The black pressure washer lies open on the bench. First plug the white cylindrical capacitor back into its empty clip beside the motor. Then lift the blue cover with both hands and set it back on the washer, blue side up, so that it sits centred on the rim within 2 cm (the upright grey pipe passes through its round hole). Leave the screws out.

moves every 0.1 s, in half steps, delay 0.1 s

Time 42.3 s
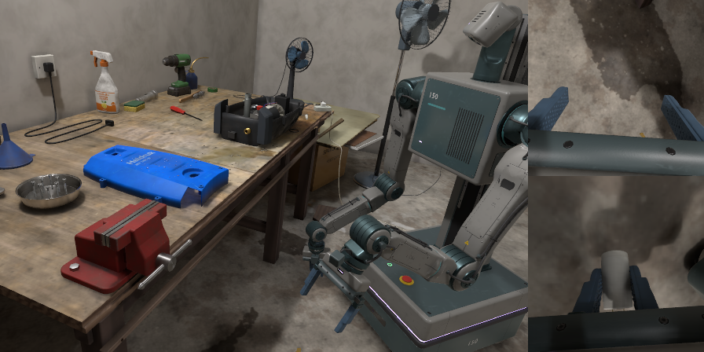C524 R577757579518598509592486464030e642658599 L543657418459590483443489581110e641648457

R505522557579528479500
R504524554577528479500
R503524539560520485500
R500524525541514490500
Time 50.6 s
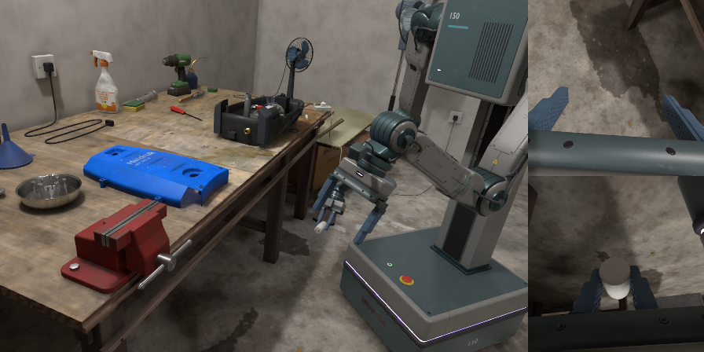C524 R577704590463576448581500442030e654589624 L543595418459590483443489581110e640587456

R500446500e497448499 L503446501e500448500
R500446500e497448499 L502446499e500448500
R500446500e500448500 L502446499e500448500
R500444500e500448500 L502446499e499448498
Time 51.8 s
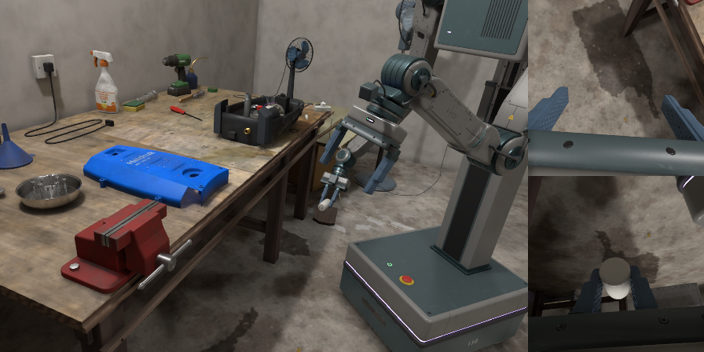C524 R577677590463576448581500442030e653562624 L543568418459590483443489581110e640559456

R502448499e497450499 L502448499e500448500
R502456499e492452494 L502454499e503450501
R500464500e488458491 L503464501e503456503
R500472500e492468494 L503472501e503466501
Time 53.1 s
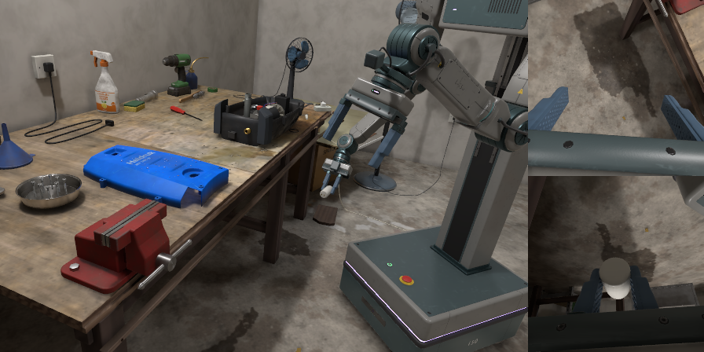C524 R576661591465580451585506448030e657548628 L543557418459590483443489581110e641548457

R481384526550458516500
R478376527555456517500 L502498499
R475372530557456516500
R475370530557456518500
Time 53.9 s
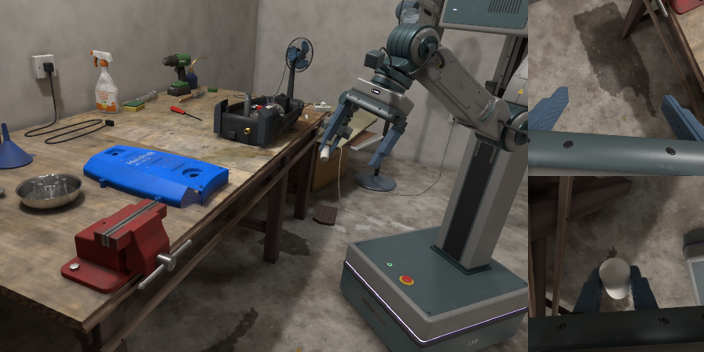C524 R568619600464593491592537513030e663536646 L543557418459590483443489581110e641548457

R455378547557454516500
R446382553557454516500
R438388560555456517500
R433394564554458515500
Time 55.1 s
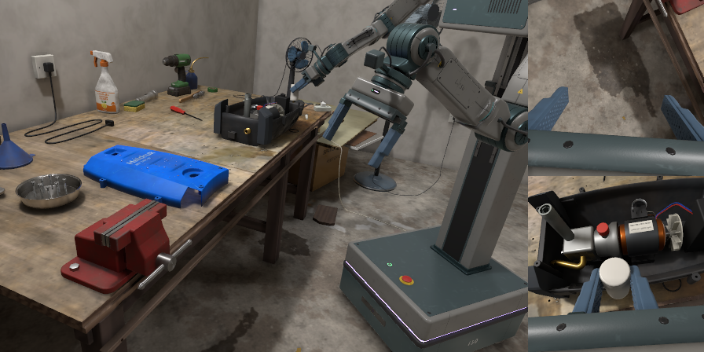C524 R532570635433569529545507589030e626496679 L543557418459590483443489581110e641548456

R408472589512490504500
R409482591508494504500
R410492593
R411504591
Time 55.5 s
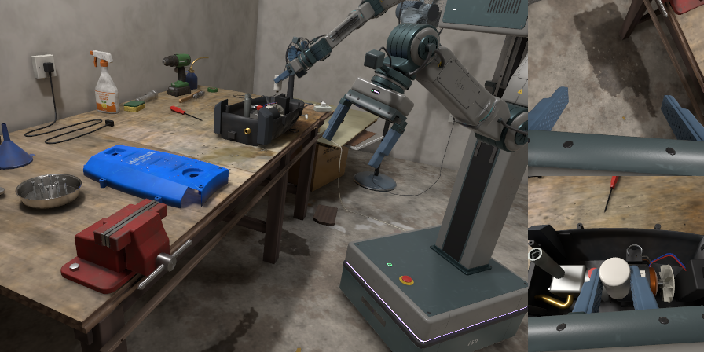C524 R515567651430565530540501592030e616484681 L543557418459590483443489581110e641548456

R418528586
R428556574
R450576551
R469580528
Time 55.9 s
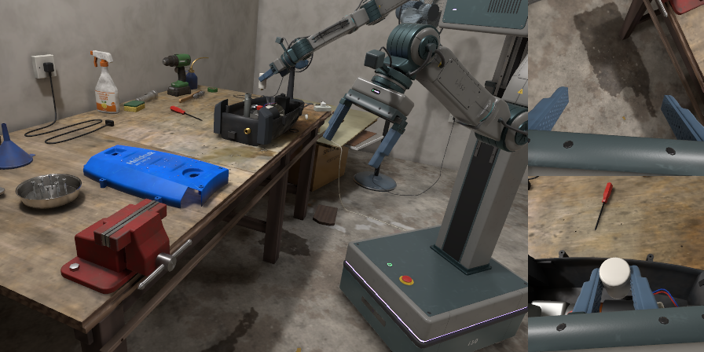C524 R501572666430565530540501592030e618502675 L543557418459590483443489581110e641548456

R486570509
R496554499
R501532496
R503514497
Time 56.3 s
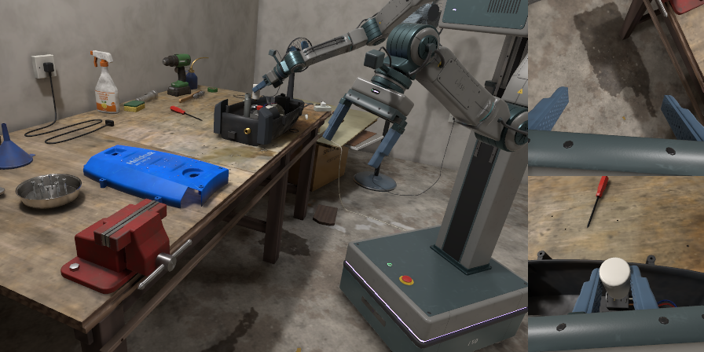C524 R497584668430564530540501592030e619515667 L543557418459590483443489581110e641548456

hold
hold
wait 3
R504494499
hold
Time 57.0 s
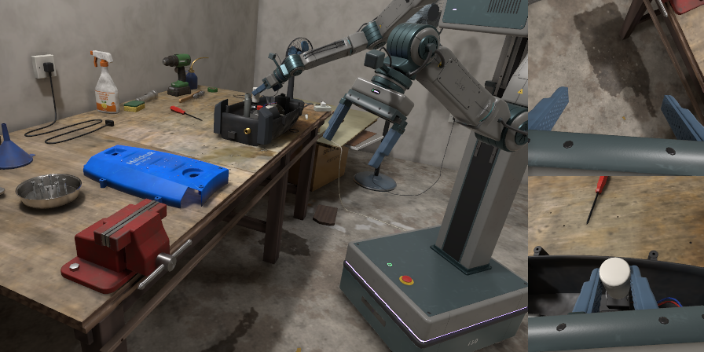C524 R498586668430565530540501592030e619515666 L543557418459590483443489581110e641548456

R504492499
R504494499
hold
hold
R501504497
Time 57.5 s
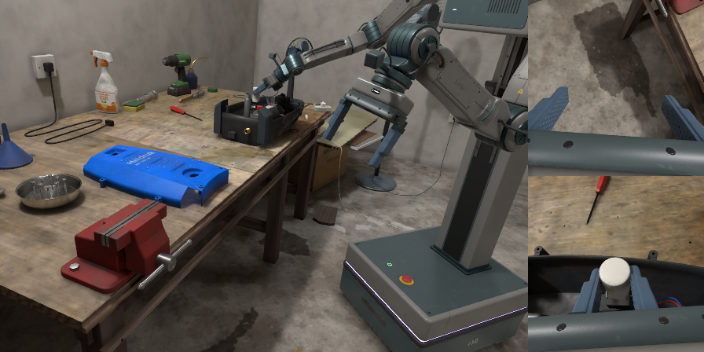C524 R498586668430565530540501592030e619515667 L543557418459590483443489581110e641548456

R499512496
R499520496
R499520498
R502518499
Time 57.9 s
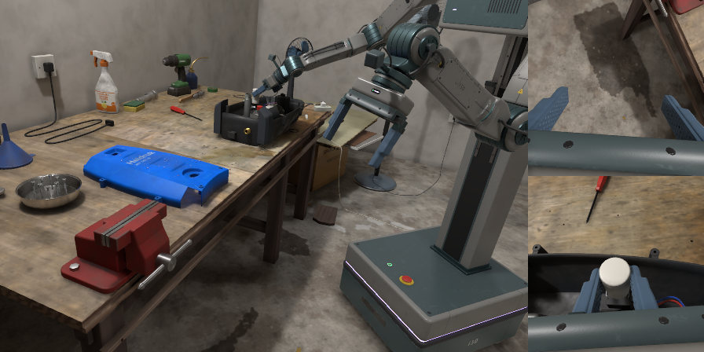C524 R497588668430565530540501592030e619519664 L543557418459590483443489581110e641548456

R502514499
R504514499
R504518499
R504520499
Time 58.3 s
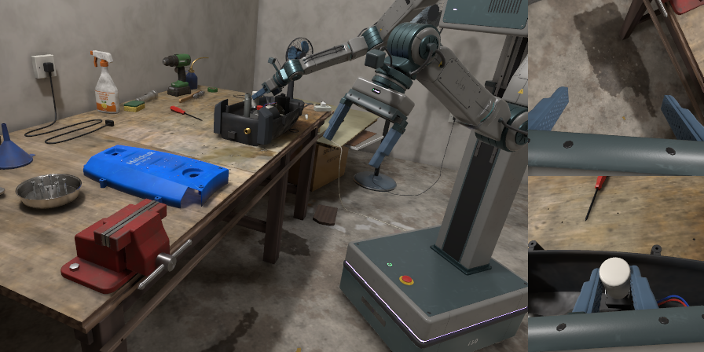C524 R497590668429563531540500592030e619521662 L543556418459590484443489581110e641548456

hold
R502520499496500495500
hold
hold
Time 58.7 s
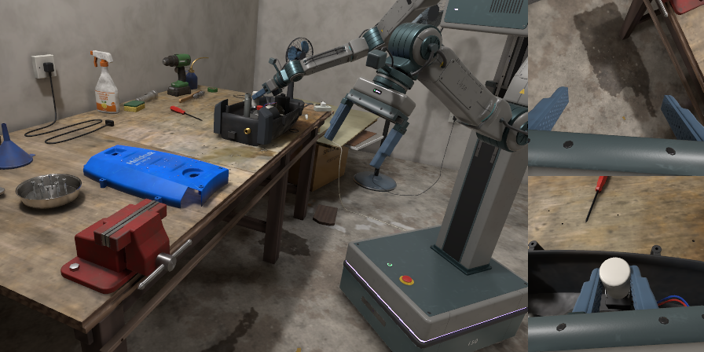C524 R497590668428562531540500592030e619521662 L543556418459590484443488581110e641548457

R503506501
R503494501
R504492499
R505492496
R505494496
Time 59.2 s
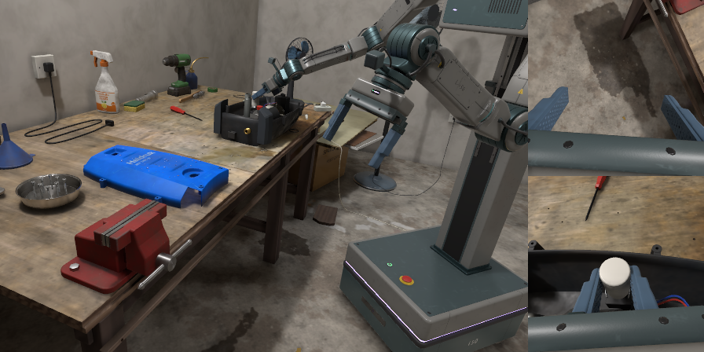C524 R497590668430565530540501592030e619519664 L543557418459590483443489581110e641548456

R505498496
R504504499
R502510499
R502512499
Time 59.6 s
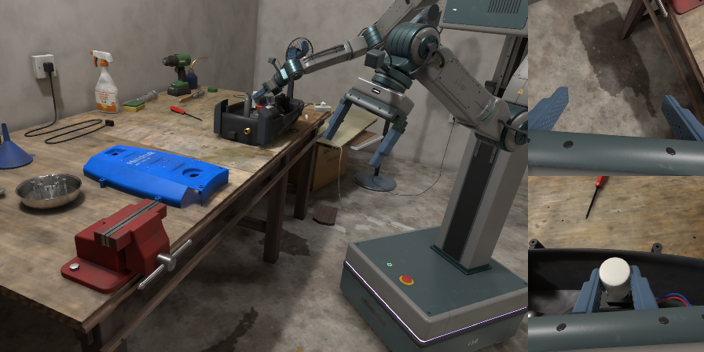C524 R498591667430565530540501592030e619520663 L543556418459590483443489581110e641548456

R502512499
R502506499
hold
hold
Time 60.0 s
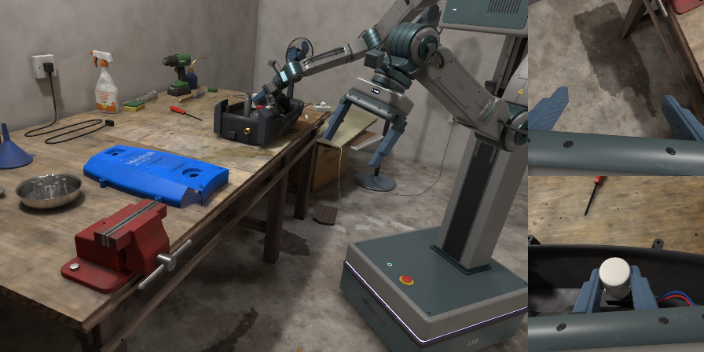C524 R498593667430565530540501592030e619522662 L543557418459590483443489581110e641548456

hold
R502504499
R502510499
R502518499
R502520499
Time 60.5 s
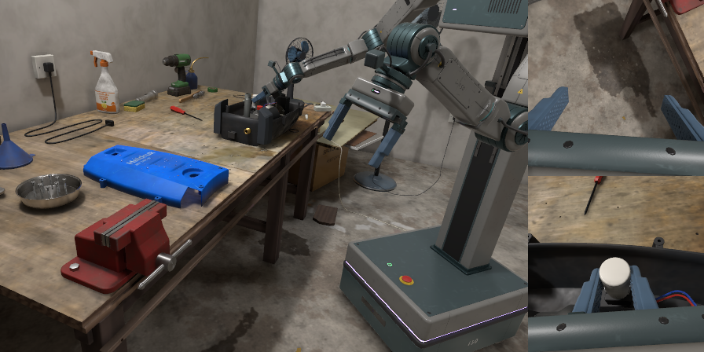C524 R498595667430565530540501592030e619523660 L543557418459590483443489581110e641548456

R502524499499500498500
R502530499499500496500
R502530499
R502524499496500495500
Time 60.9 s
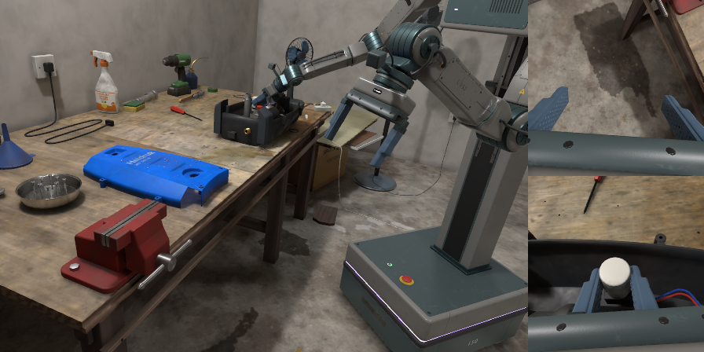C524 R498597667430564531540500592031e619525658 L543556418459590484443488581110e641548457

hold
hold
hold
R503528501
R504534501495500493500
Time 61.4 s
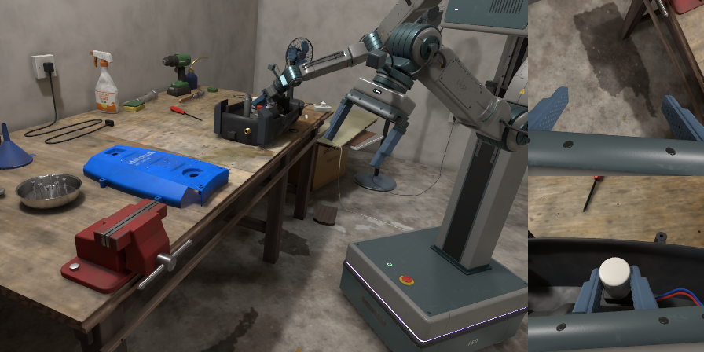C524 R498597667430564530540500592030e619526658 L543556418459590484443488581110e641548457

hold
R503536501
hold
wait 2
R503522501496500495500
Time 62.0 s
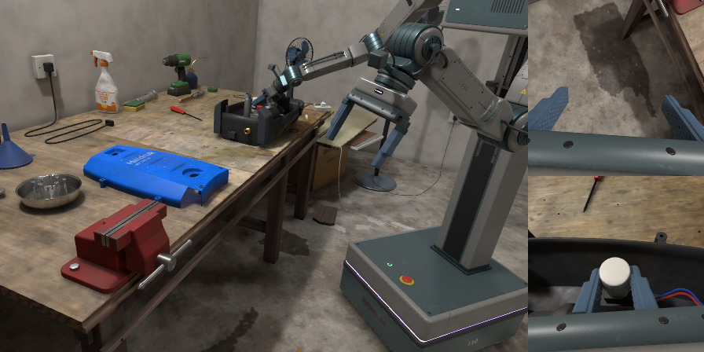C524 R498597667429564530539500592030e618526658 L544556417458589484443488581110e641548456

R503510501497500497500
R502498499497500499500
R502488499
hold
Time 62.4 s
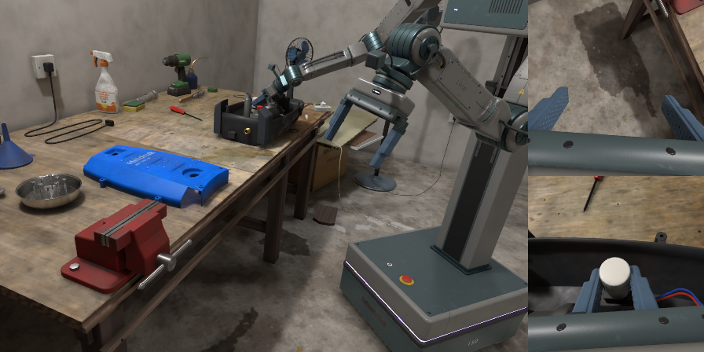C524 R498597667430564530539500592030e619525659 L543557418459590483443489581110e640548456

R501486497
hold
hold
R504490499500500500522
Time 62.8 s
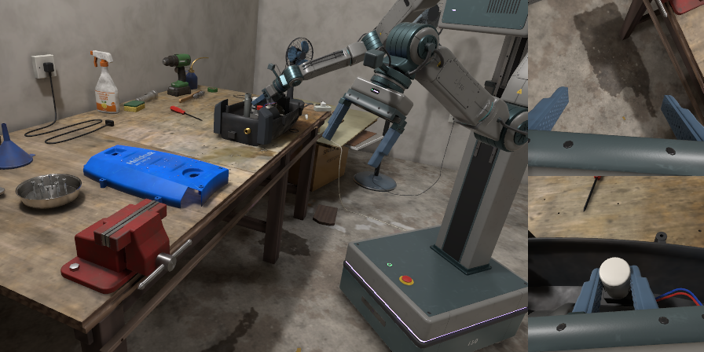C524 R498597667430565530539500592030e619524660 L543556418459590483443489581110e641548456

R504492501
R504478501
R504458501
R506434500
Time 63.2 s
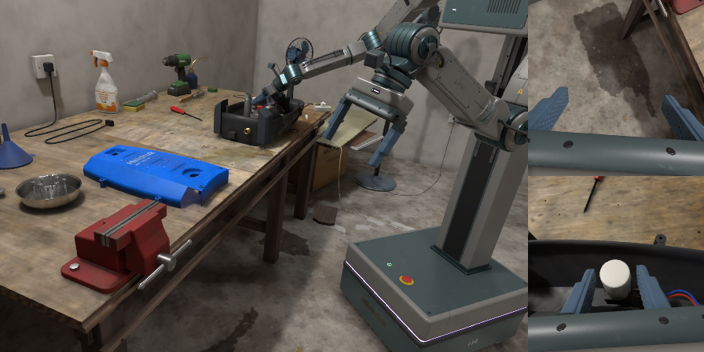C524 R498593667430565530539500592052e619522662 L543556418459590483443489581110e641548456

R504414499
R499390492502498499500
R494378477501494497500
R486384448504484492500
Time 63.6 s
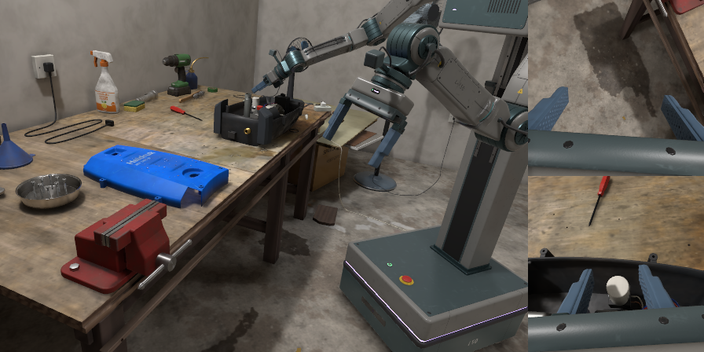C524 R498577666430565529538500592052e618507672 L543556418459590483443489581110e641548456

R478400419505476485480
R471428394506466481500
R466450378508462480500
R463468369507458478500
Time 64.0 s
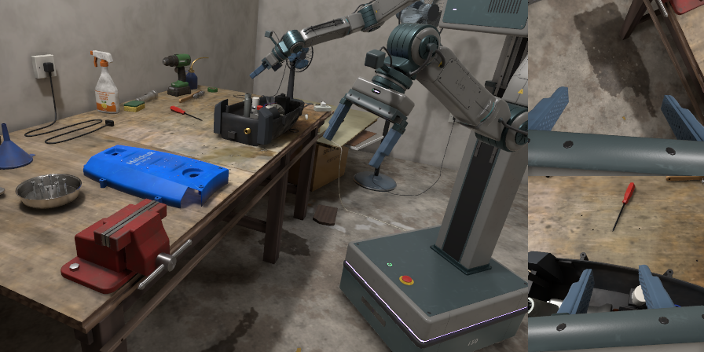C524 R493563650432571520522493597051e612502673 L543557418459590483443489581110e641548456

R461472365509456478500
R461474363509456478500
R462474363509456478500
R465476364509456478500
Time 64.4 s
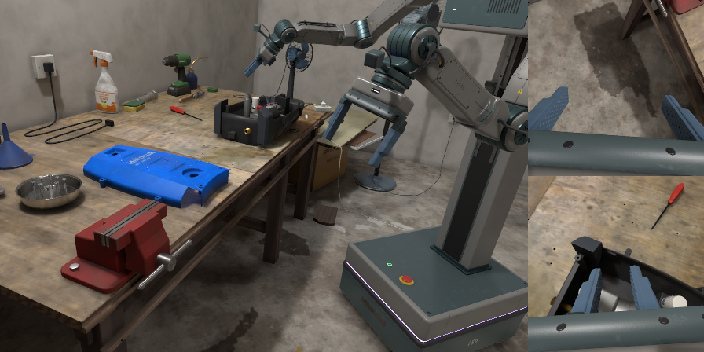C524 R486559627439579507495487599032e603519658 L543556418459590483443489581110e641548456

R465476364509456478500
R466476366509456478500
R464474366509456478500
R464474366509456478500
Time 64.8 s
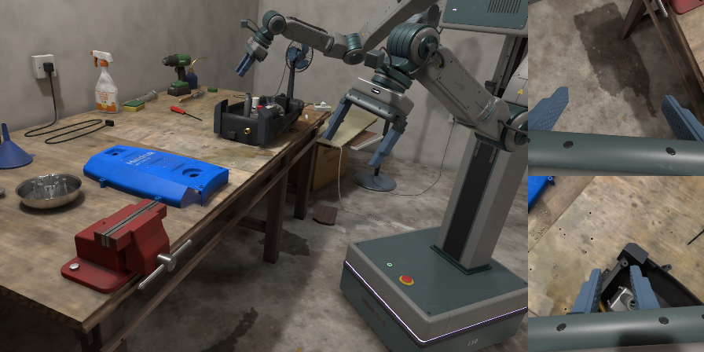C524 R479555604450587497467484593032e589531635 L543557418459590483443489581110e641548457

R466474368509458478500
R466474368509458478500
R467474370509458478500
R466472368507456478500
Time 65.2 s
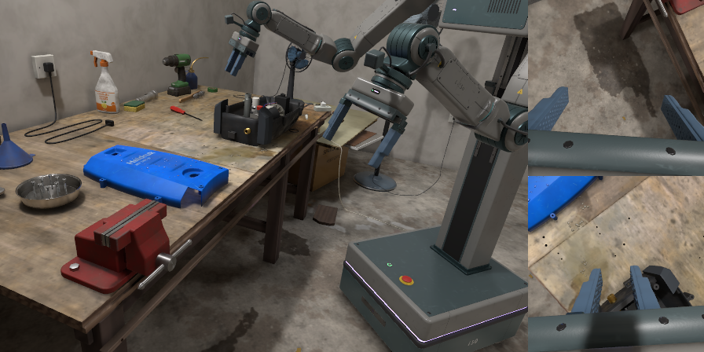C524 R473552581464593491443486581032e574532609 L543557418459590483443489581110e641548457

R467474370507456478500
R467472370510458480500
R468472371510458480500
R468472371509458478500
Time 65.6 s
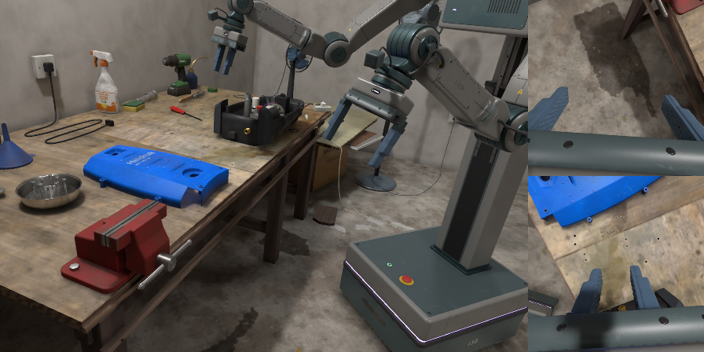C524 R466548559480597488422491562032e561523586 L543557418459590483443489581110e641548457

R469474375509458478500
R473476393507464483500
R482480417506472487500
R490486453504484492500
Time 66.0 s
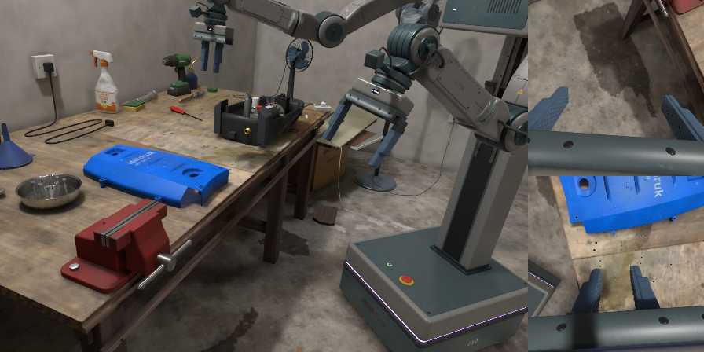C524 R461544539494599490410499543032e551506568 L543557418459590483443489581110e641548457

hold
hold
hold
hold
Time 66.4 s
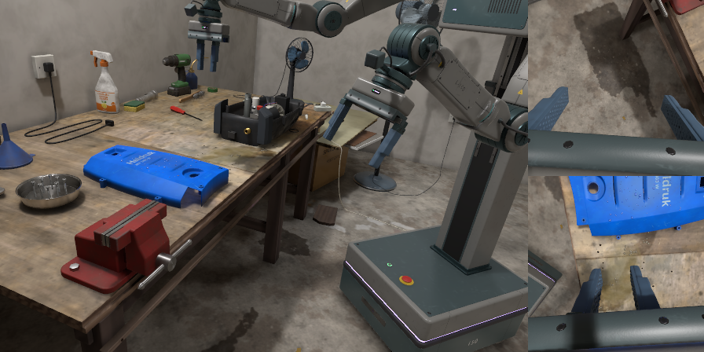C524 R460544537496599491408500540032e550502565 L543557418459590483443489581110e641548457

hold
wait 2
R505498502
hold
hold
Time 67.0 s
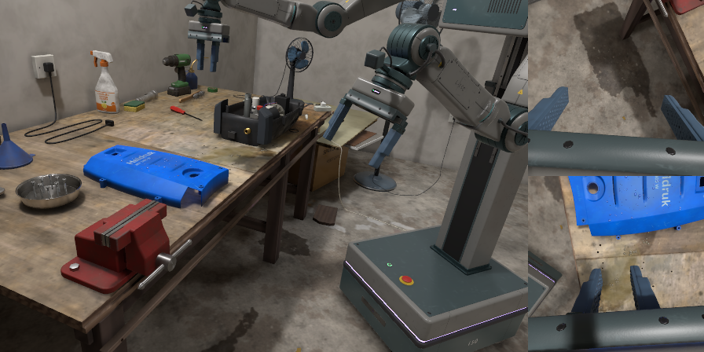C524 R461544537496599491409500540032e550502565 L543557418459590483443489581110e641548457

R503496501
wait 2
R502498499 L502500499
R502504499e497502499 L502506499e497506499
R502514499e497512499 L502516499e497516499
R504526501e497524499 L503526501e497528499
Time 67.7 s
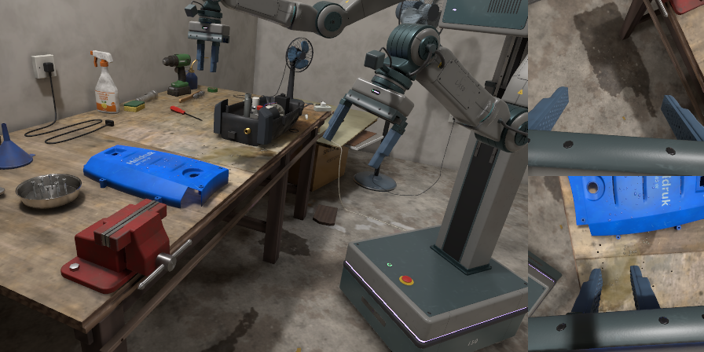C524 R460544537496599491409500540032e550503565 L543557418459590483443489581110e641549457

R503536501e497534499 L503536501e497538499
R503546501e497542499 L503546501e497546499
R503556501e497548499 L502556499e500552500
R502560499e499550498 L500562500e500554500
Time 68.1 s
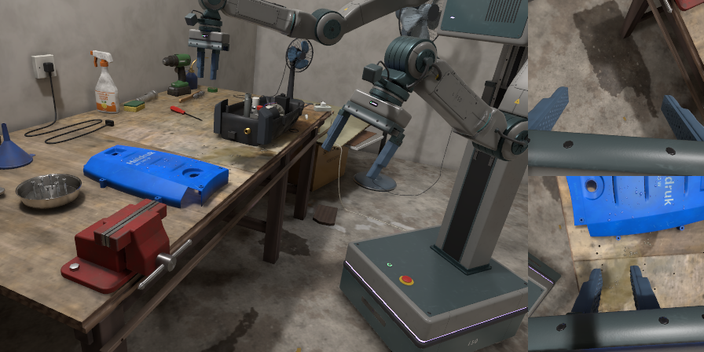C524 R461552537496599491409500540032e550511565 L543565418459590484443489581110e641557457

R502560499e499550498 L502560499e500554500
R502554499e497548499 L502554499e498554501
R503550501e497548499 L503550501e497552499
R504548501e497548499 L503548501e497552499
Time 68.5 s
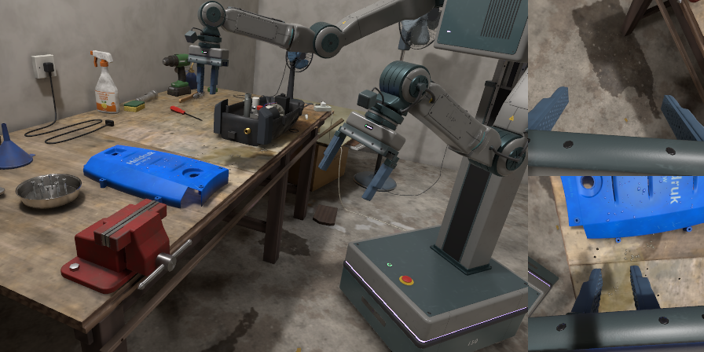C524 R460563537496599491409500540032e550521565 L543575418459590483443489581110e641567457

R504548501e497548499 L503550501e497550499
R503548501e497546499 L502548499e497550499
R502550499e497546499 L500550500e497550499
R502548499e497546499 L500548500e496550499
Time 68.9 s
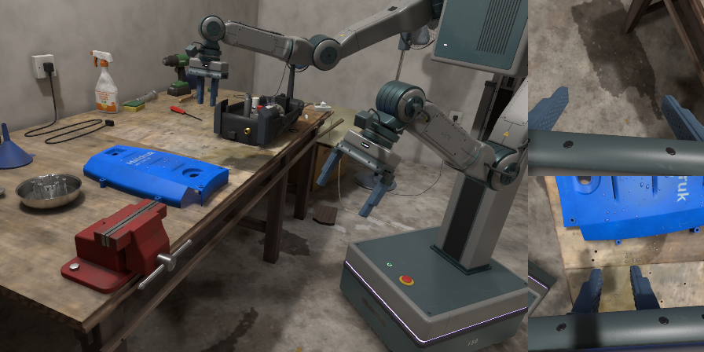C524 R461572537496599491409500540032e550530565 L543584418459590483443489581110e641576457

R502548499e497546499 L502550499e497550499
R503546501e497546499 L502548499e497550499
R503548501e497546499 L502550499e497550499
R503548501e497546499 L503548501e497550499
